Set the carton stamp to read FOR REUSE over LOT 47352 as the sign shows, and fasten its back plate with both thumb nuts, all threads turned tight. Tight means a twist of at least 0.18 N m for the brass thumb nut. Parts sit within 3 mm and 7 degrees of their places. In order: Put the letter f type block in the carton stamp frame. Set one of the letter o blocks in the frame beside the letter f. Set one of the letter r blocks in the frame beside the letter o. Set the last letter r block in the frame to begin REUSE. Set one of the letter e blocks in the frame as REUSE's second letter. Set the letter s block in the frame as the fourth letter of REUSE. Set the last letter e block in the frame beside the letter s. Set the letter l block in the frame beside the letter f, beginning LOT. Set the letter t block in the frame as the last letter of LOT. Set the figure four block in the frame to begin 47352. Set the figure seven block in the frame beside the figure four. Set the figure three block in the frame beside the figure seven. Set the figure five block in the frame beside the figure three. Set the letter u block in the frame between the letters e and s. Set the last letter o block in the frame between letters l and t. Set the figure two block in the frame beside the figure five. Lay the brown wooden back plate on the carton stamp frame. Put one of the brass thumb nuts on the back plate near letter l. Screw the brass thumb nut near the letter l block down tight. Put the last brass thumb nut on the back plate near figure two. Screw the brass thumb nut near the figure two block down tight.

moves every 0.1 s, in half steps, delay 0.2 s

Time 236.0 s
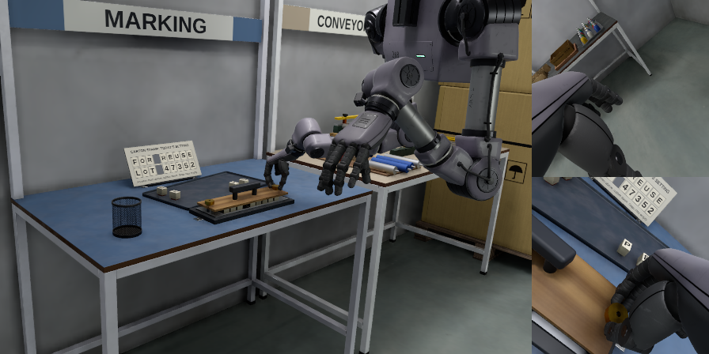C515 R517614647500600499431500572020t516529624i522565625m505565625r488542556l472539551e617561641 L543562477499600499577501564096t515512623i526395624m505394625r484394622l460398603e620566514

R499498499501610499500t501509498i500495499m500495498
R499498499501594499500t500499500i500499500m500499500
Ri500501500m500501500
R500498497500484497500
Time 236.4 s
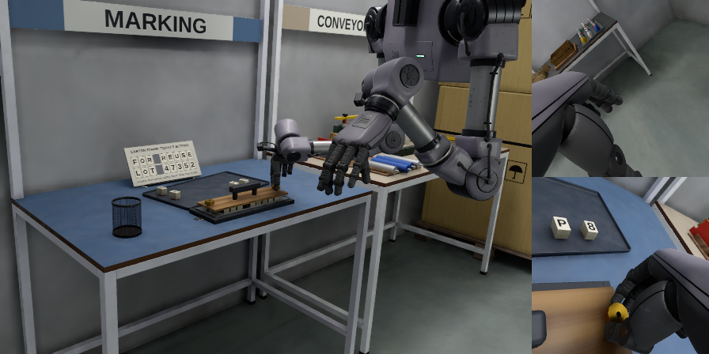C515 R516614647499600500504500600021t515529624i522565625m505565625r488542556l472539551e600566629 L543562477499600500577501564096t515512623i526395624m505394625r484394622l460398603e620566514

R504500499500430497500t500499500i500501500
R504502499501400499500i500501500m500500499
R503502500500388500500t500496500i500504500m500504500
R503500500500384500500i500504500m500504500
